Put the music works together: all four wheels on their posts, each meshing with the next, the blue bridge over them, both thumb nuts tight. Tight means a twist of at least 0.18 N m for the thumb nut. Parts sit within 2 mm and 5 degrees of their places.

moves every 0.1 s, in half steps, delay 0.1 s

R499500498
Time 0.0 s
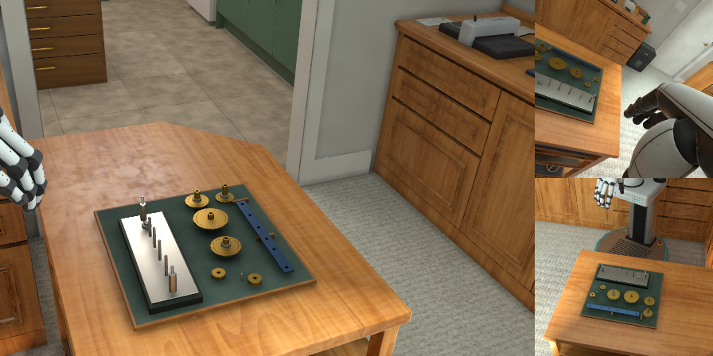C532 R407618424500600500599500510136t521485675i530648677m506649678r482650673l460647646e285523372

B503499500
B511497500
B522495500
B533493499
B543490499
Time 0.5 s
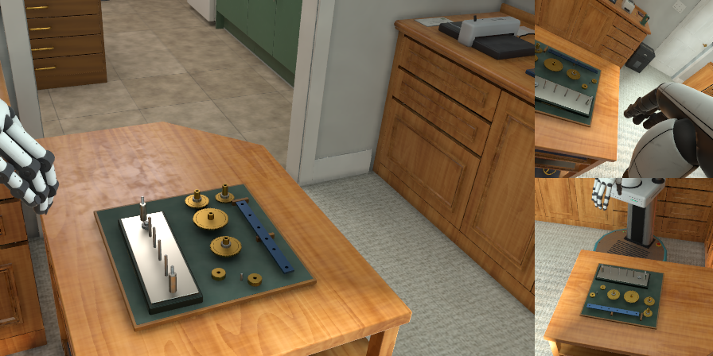C532 R413618423501600500599499510136t521484675i530648677m506649678r482650673l460647646e290523372

R504500499 B551488499
B556487499
B561486499
B563486499
B563486499
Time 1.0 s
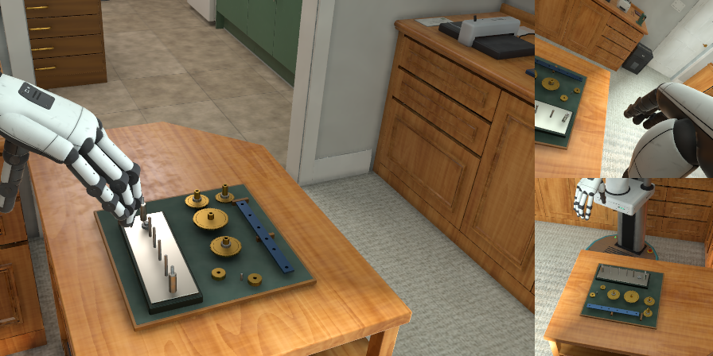C532 R445618418500600500600500510136t521484675i530648677m506649678r482650673l460647646e319523368

B560486499
B556487499
B550488499
B543490500
B534492500
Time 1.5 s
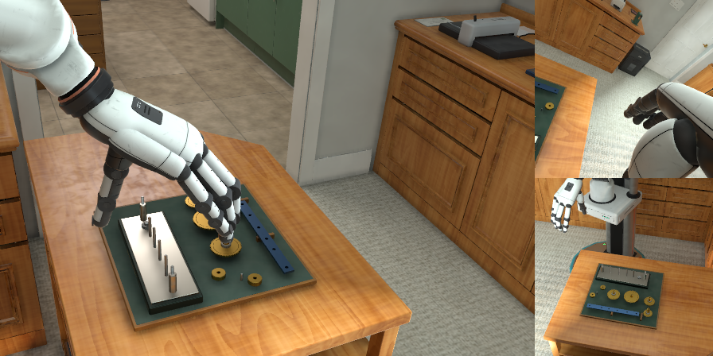C532 R477618413500600500600500509136t521484675i530648677m506649678r482650673l460647646e352523363

B523495499
B512497500
hold
hold
hold
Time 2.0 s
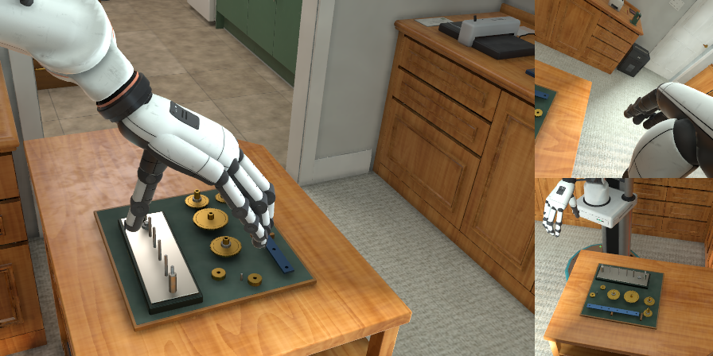C532 R485618412500600500600500509136t521484675i530648677m506649678r482650673l460647646e363523362

hold
hold
Rr500498500
Ri502500500m501500500r500472500l501489505
Ri503500500m502500500r501427480l505450508
Ri503500500m503500500r503413438l510414480
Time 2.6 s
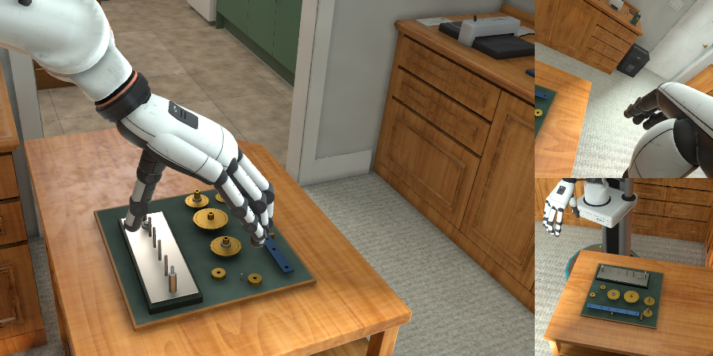C532 R485618412500600500600500509136t521485675i530648677m506649678r482642673l460645647e363523362

Rr503442426l509423439
Rr502480450l506461437
Rl501494462
Rr501500497
R500500500t500502501i500494501m500497500r500501494l500502494
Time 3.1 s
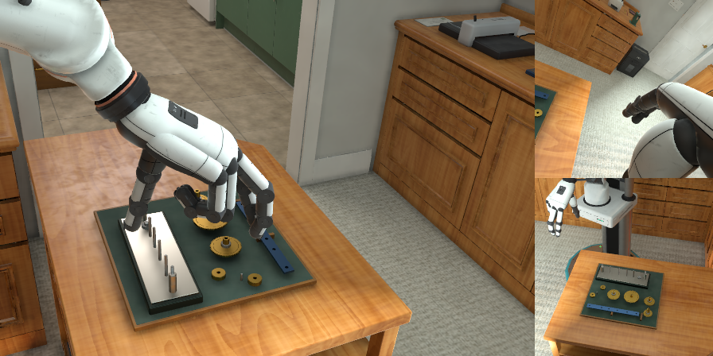C532 R485618412500600499600500509136t521484675i533648677m509649678r485556600l470554591e363523362

R500504513t500508501i500489501m500492500
R500510530t500512502i500486501m500488500r500501496
R502518554t500514501i501489500m500488500
R503524575500498500500i501489500m500488500
R503528590t500505500i500489500m500488500
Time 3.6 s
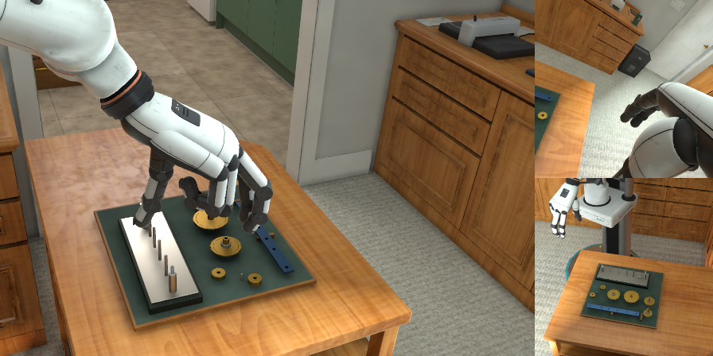C532 R485620419500600499600500509119t521495677i533633678m509637678r486557594l469556585e367523363

R503530594502498499500i500489500m500488500
R504530596t500501498i500489500m500488500
R504530596502498499500t500507499i500489500m500488500
R504530596t500511500i500489500m500488500
R504530596504498499500t500511500i500488500m500488500
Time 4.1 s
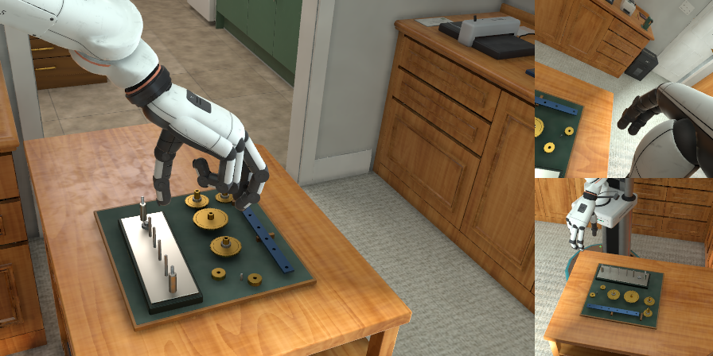C532 R486629445500600498599500511092t522503677i534616678m509618678r486557594l470556585e384522374

R504530596504496499500t500512500i500488500m500488500
R504530596t500511500i500487500m500488500
R504530598t500511500i500487500m500488500
R504528596t500511500i500494500m500488500
R504528596502498499500t500511500i500494500m500495500
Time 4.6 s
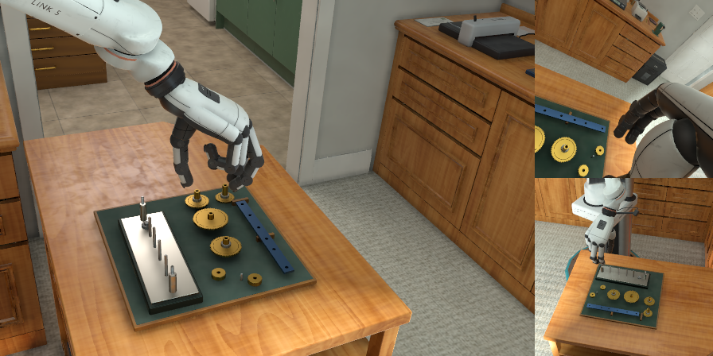C532 R487638473500600499599500512055t522521677i534596678m509599678r486557594l470556585e397527392

R505530594t500512500m500495500
R505530595504498499500t500512500
R504528596504498499500t500501500m500499500
R504528596t500508498i499496498m500495498r500500498l501500498
R504530596504496499500t500503500i500500499m501500500r500499500l501500500
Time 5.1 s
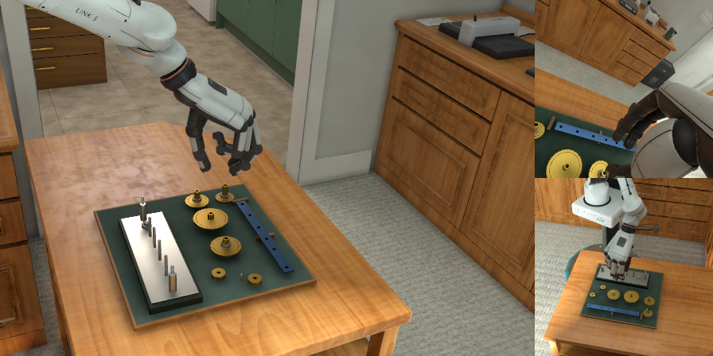C532 R489647500500600499599500513032t522537677i534590678m508591678r486557594l470556585e406538412

R505530595t500505500i500501500r500500501
R505530595t500499501m500502501r500500501l500500501
R505542587502498499500t500509498i499496500m499496499r500501498l500500499
R503556575t500502500i500501500m500501500r500500499l500500501
R503568552504498499500i500501500m500501500l500500501
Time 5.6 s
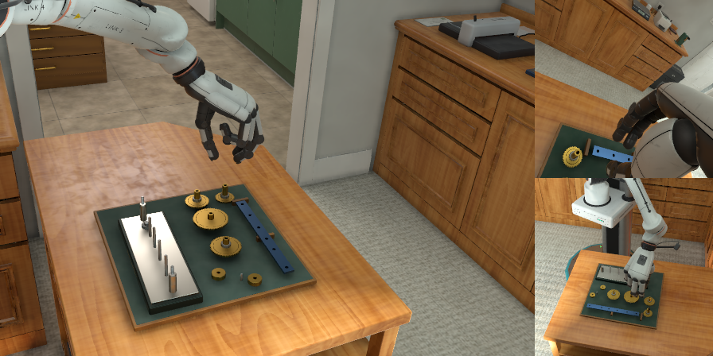C532 R490657527499600499599501515027t522541676i533590678m509590678r486557594l470556584e412557431

R502568529r500500501l500500501
R501554510
R501532502
R499514498
hold
